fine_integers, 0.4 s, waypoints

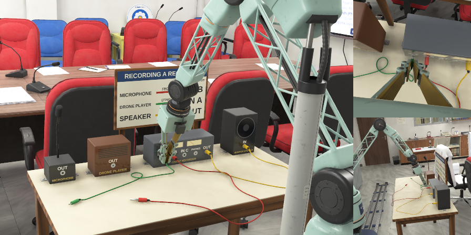R 858 112 62, 36 1 -93, 1 -100 0, 10. Base. Camera -739 888 780, 85 -44 -29, -44 -90 5
85832,11177,6177,-30865,-197,-5696,1040,0,0,0

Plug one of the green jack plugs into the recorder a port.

86444,11190,6213,-30848,-205,-5768,0,1,-1,0
